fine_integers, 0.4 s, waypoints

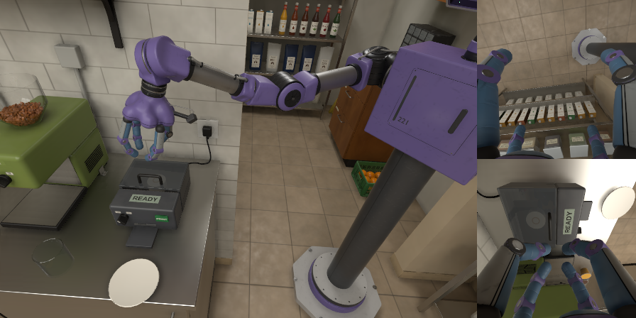R 850 -403 254, 27 -9 -96, 95 16 26, 35, tips 0 -28 179, 27 0 179, 0 27 179, -27 0 179. L 329 363 432, 0 0 -100, 0 -100 0, 195, tips 0 110 179, 110 0 179, 0 -110 179, -110 0 179. Camera 965 218 710, -46 -62 -63, -83 56 5
84973,-40316,25423,18745,21703,1617,3530,0,-2771,17851,2732,-14,17912,0,2718,17874,-2734,-15,17914,32852,36339,43240,31411,3,2,19540,0,10979,17881,10987,0,17877,4,-10987,17877,-10987,-3,17877

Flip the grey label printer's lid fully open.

85084,-41522,15377,18841,21788,291,3505,0,-2771,17849,2724,-12,17916,0,2760,17843,-2726,-13,17918,32857,36331,43239,31408,2,1,19540,0,10979,17881,10987,0,17877,4,-10987,17877,-10987,-3,17877
